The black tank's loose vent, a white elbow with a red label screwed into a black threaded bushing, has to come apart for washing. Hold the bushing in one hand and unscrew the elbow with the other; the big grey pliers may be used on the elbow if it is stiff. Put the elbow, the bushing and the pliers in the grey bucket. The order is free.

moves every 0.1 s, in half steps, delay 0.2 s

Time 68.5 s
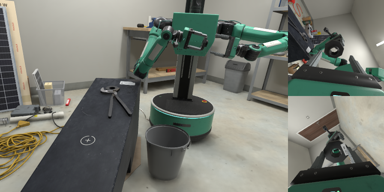C519 R587513532596519481489593535074e499572593 L603514530404485525523408531092e734503559

R456564475451456536500e467462469 L594484495
R451566473451454536500e468458466 L593480500
R449564474451452534500 L591478502
R451564473451448534500 L579478502
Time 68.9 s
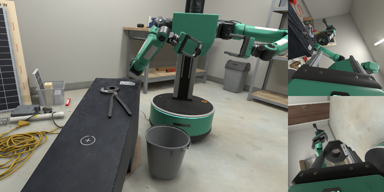C519 R578526527592538499462592498074e491566589 L623512528404485525523408531092e743499572

R451564473452446532500 L561482501
R452566475454444529500 L539488502
R452568475456442529500e470444466
R456568477458438529500e462430463
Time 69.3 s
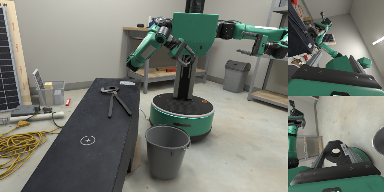C519 R568540521578561515452573452074e486557582 L639509528404485525523408531092e748496584

R456566477462436528500e468430466
R456568477464436526500e477434469
R456568477466436526500e485444472
R456570477468434525500e491446471
